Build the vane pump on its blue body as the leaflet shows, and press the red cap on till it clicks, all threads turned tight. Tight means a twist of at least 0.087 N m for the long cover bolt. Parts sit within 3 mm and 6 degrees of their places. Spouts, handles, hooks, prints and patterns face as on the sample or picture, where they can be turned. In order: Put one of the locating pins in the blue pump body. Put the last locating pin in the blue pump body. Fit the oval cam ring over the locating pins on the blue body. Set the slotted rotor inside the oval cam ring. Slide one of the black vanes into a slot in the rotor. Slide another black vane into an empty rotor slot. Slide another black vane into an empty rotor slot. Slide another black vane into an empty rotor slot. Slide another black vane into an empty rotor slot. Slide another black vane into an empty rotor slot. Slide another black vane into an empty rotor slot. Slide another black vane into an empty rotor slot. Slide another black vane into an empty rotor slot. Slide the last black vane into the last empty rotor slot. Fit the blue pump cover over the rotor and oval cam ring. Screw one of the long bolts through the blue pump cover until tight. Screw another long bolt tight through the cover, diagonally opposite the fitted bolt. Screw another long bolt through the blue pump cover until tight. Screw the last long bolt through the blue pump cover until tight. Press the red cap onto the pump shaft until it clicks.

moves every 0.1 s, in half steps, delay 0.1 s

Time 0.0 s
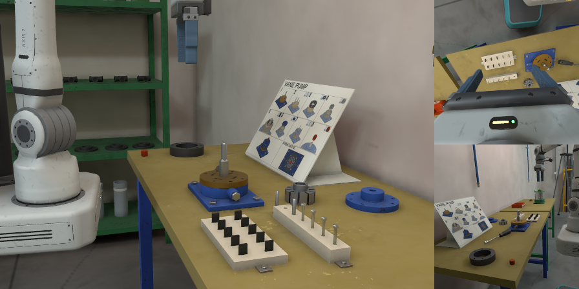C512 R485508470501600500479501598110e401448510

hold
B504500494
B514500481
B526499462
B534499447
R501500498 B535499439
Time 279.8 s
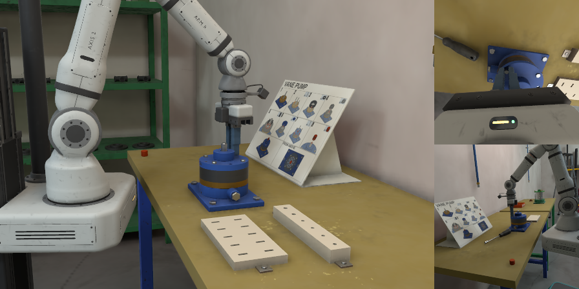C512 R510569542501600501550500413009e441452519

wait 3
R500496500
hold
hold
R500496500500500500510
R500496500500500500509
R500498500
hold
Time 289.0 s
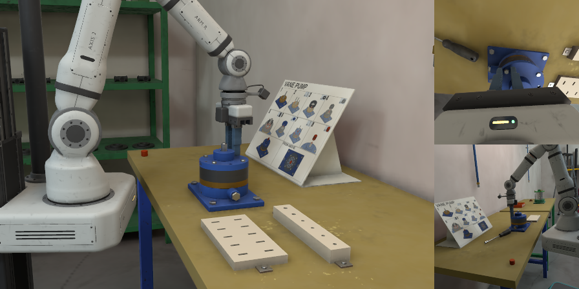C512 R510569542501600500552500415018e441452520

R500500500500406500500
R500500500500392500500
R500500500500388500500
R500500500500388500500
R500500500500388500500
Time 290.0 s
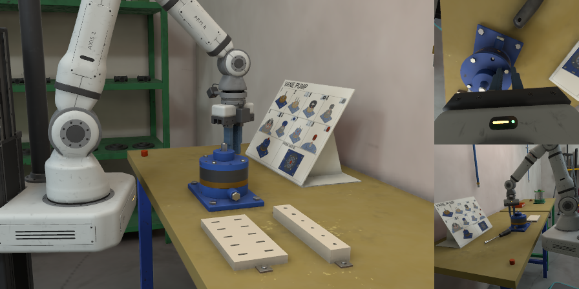C512 R510569542501600500565499576018e441452519

R500500500500390500500
R500500500500390500500
R500500500500388500500
R500500500500388500500
R500500500498388499500
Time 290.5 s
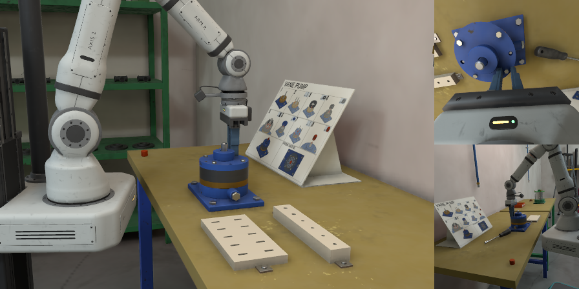C512 R510570542501600501467500595018e441452519

R500500500498388499500
R500498500500388500500
R500498500499388502500
R500500500500388500500
R500500500500388500500
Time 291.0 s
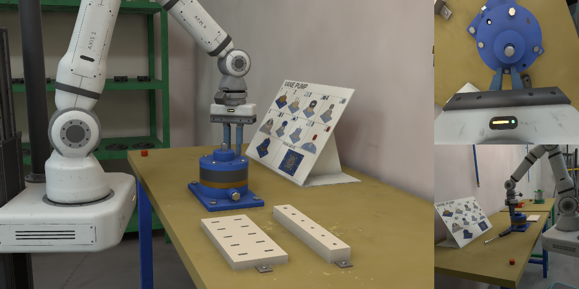C512 R510569542501600500402501520018e441452520

R500500500500388500500
R500500500500388500500
R500500500500388500500
R498500499500412500500
R500500500500456500500
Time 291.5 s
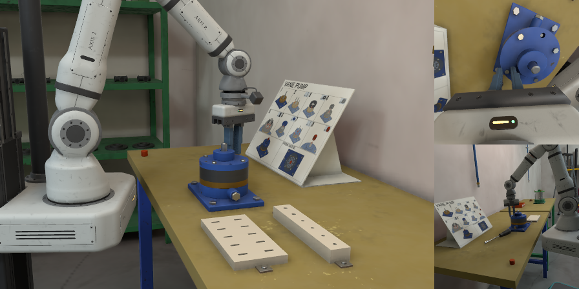C512 R510570542501600500433501426018e441452520

hold
hold
hold
R500498500500502500482
hold
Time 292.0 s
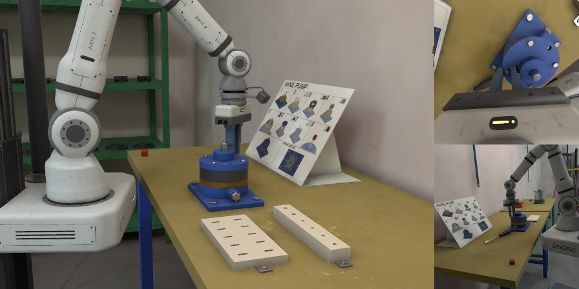C512 R510570542501600500449501414018e442452520

hold
hold
hold
hold
R499500502501514498500
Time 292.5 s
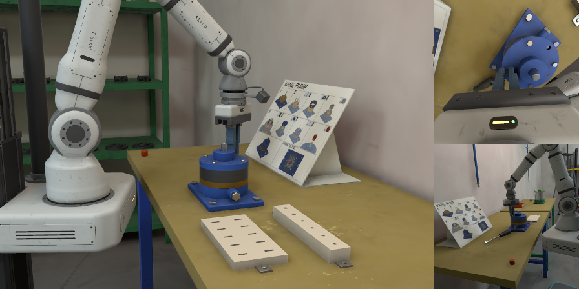C512 R510569542501600500448501414009e441452520

R499500502501538498500
R499500502500566500500
R499500502500588500500
R500500503500602500500
R500500503500606500500
